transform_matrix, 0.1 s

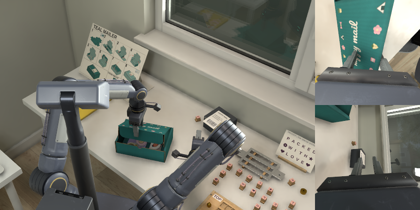R 501 -271 139, 99 11 -13, 13 -1 99, 29. L 488 -4 130, 1 0 -100, -100 1 -1, 60. Base. Camera -658 -390 1343, 72 19 -66, 25 -97 0
right matrix: -0.106 0.133 0.985 0.501 0.994 -0.009 0.108 -0.271 0.024 0.991 -0.132 0.139; gripper: 0.029
left matrix: -0.005 -1.000 0.011 0.488 -1.000 0.005 0.003 -0.004 -0.003 -0.011 -1.000 0.130; gripper: 0.060
base: 0.000 0.000 0.000

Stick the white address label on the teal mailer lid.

right matrix: 0.140 0.265 0.954 0.537 0.982 -0.159 -0.100 -0.289 0.125 0.951 -0.282 0.124
left matrix: -0.004 -1.000 0.003 0.488 -1.000 0.004 0.003 -0.004 -0.003 -0.003 -1.000 0.127; gripper: 0.058
